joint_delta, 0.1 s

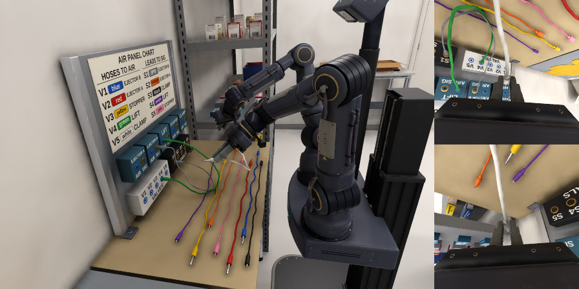R joints -21 16 -2 107 -64 64 97, 489 -252 1000, 42 -48 -77, 75 66 -1, 13. L joints -64 11 -19 121 -71 66 106, 420 121 1036, 71 36 -60, -45 89 0, 13. Torso joints 430. Base. Camera 212 873 1441, 24 -88 -42, -97 -23 -7

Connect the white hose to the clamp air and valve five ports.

R503477519479518472393487 L503510515482499457457488 B500500500
